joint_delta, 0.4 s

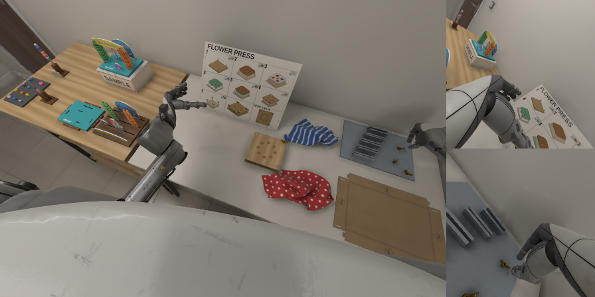R joints 28 58 -37 56 51 -33 6, 653 -705 62, -2 -26 -97, 100 -6 0, 6, tips 16 35 135, 17 66 135, 7 47 80, -11 43 71. L joints -8 21 -23 123 -26 -41 129, 570 213 250, 74 -63 -23, -62 -77 10, 104, tips 9 10 133, 25 -112 135, 6 -113 135, -11 -113 131. Torso joints 856. Base. Camera 118 10 736, 46 9 -88, 19 -98 0

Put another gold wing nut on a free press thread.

R508484495468506513487501t500500500i500500500m500500500r500500500 B500500500
